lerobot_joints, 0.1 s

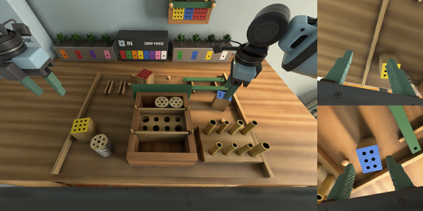R joints 120 48 -84 103 92 -96 -14, 514 -246 108, 1 0 -100, 93 -36 1, 54. L joints 143 62 -102 113 104 -95 49, 456 320 166, 0 0 -100, -1 -100 0, 58. Torso joints 382. Base. Head 0 53. Camera 197 0 436, 60 0 -80, 0 -100 0
{"right_j1.pos": 119.6, "right_j2.pos": 47.9, "right_j3.pos": -83.8, "right_j4.pos": 102.8, "right_j5.pos": 91.7, "right_j6.pos": -96.5, "right_j7.pos": -14.0, "right_grip.pos": 49, "left_j1.pos": 142.8, "left_j2.pos": 62.5, "left_j3.pos": -101.6, "left_j4.pos": 112.6, "left_j5.pos": 103.9, "left_j6.pos": -94.7, "left_j7.pos": 49.1, "left_grip.pos": 53, "t1.pos": 382.2, "forward.pos": 0.0, "left.pos": 0.0, "turn_left.pos": 0.0, "pan.pos": 0.0, "tilt.pos": 53.0}

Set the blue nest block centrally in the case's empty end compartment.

{"right_j1.pos": 119.1, "right_j2.pos": 47.9, "right_j3.pos": -84.0, "right_j4.pos": 102.9, "right_j5.pos": 91.3, "right_j6.pos": -96.0, "right_j7.pos": -14.0, "right_grip.pos": 46, "left_j1.pos": 142.8, "left_j2.pos": 62.4, "left_j3.pos": -101.6, "left_j4.pos": 112.6, "left_j5.pos": 103.9, "left_j6.pos": -94.7, "left_j7.pos": 49.1, "left_grip.pos": 53, "t1.pos": 382.2, "forward.pos": -0.2, "left.pos": -0.1, "turn_left.pos": 0.0, "pan.pos": -0.1, "tilt.pos": 52.9}
